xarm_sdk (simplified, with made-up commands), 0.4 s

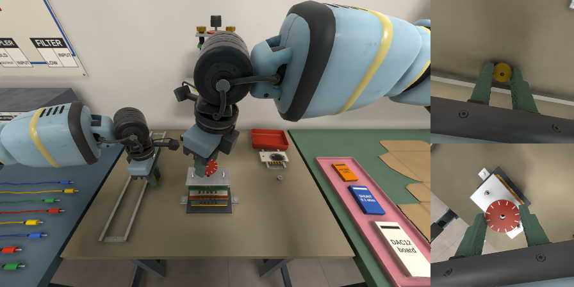R 443 19 173, 9 14 -99, 87 -50 1, 46. L 507 195 19, 0 0 -100, -100 0 0, 24. Base. Head 0 43. Camera 217 0 443, 73 0 -68, 0 -100 0
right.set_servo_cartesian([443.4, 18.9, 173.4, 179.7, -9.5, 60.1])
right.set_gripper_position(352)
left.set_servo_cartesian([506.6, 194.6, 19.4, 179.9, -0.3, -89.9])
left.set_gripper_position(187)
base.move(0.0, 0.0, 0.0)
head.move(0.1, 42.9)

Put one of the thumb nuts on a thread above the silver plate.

right.set_servo_cartesian([443.5, 18.3, 152.8, 179.7, -9.5, 60.1])
right.set_gripper_position(276)
left.set_servo_cartesian([506.6, 194.6, 18.4, 180.0, -0.3, -89.9])
left.set_gripper_position(2)
head.move(0.1, 42.8)
